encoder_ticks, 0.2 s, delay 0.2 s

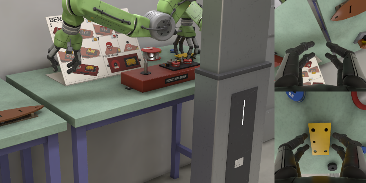R joints 18 1 21 84 129 136 111, 464 -321 26, -1 0 -100, 100 0 -1, 67, tips 19 -41 147, 18 41 147, -18 42 147, -18 -42 147. L joints 78 -47 74 87 154 134 -57, 243 480 151, 41 4 -91, 42 88 22, 30, tips 18 23 146, 18 -23 146, -18 -23 147, -18 23 147. Torso joints 798. Base. Camera -1075 1152 569, 75 -57 -33, -60 -80 0
2252,2061,2291,3006,3512,3600,3308,67,19,-41,147,18,41,147,-18,42,147,-18,-42,147,2933,1516,2894,3039,3804,3572,1403,30,18,23,146,18,-23,146,-18,-23,147,-18,23,147,798,0,0,2048

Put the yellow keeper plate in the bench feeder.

2252,2061,2290,3007,3513,3598,3309,48,19,-30,147,18,30,147,-18,31,147,-18,-31,147,2932,1516,2894,3039,3804,3572,1403,30,18,23,146,18,-23,146,-18,-22,146,-18,23,147,798,0,0,2048
